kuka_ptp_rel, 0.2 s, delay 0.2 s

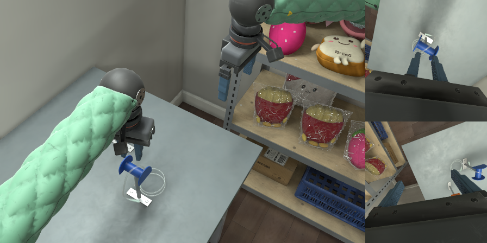R joints 119 62 -91 123 -65 103 -116, 576 -286 1148, 0 0 -100, 0 100 0, 110. L joints 108 27 -95 106 106 -89 10, 696 -28 1034, 0 0 -100, 92 38 0, 27. Torso joints 546. Camera 331 292 1701, 37 -54 -76, -81 -59 3

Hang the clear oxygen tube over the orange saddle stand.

L: PTP_REL {A1 -1.60, A2 0.19, A3 0.22, A4 0.45, A5 -1.61, A6 0.56, A7 -7.44}
